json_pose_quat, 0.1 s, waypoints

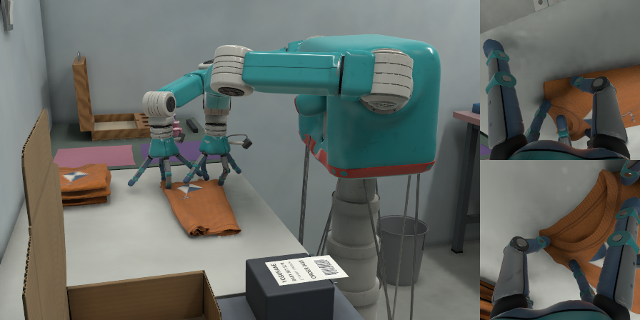R 504 -89 18, -5 5 -100, -20 98 6, 45, tips 0 -29 123, 96 0 109, 0 29 123, -94 0 110. L 374 -105 18, 6 4 -100, -60 80 0, 46, tips 0 29 123, 93 0 111, 0 -30 123, -95 0 110. Base. Camera 443 1283 484, -10 -95 -28, -99 10 0
{"right": {"position": [0.504, -0.089, 0.018], "rotation": [0.021, 0.103, -0.994, -0.028], "gripper": 0.045, "thumb": [0.000, -0.029, 0.123], "index": [0.096, 0.000, 0.109], "middle": [0.000, 0.029, 0.123], "ring": [-0.094, 0.000, 0.110]}, "left": {"position": [0.374, -0.105, 0.018], "rotation": [0.032, -0.314, 0.949, 0.009], "gripper": 0.046, "thumb": [0.000, 0.029, 0.123], "index": [0.093, 0.000, 0.111], "middle": [0.000, -0.030, 0.123], "ring": [-0.095, 0.000, 0.110]}, "base": [0.000, 0.000, 0.000]}

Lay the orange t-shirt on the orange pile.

{"right": {"position": [0.504, -0.089, 0.014], "rotation": [0.019, 0.105, -0.994, -0.030], "thumb": [0.000, -0.030, 0.123], "middle": [0.000, 0.030, 0.123], "ring": [-0.097, 0.000, 0.107]}, "left": {"position": [0.374, -0.105, 0.014], "thumb": [0.000, 0.031, 0.123], "index": [0.096, 0.000, 0.108], "middle": [0.000, -0.031, 0.123], "ring": [-0.096, 0.000, 0.109]}}
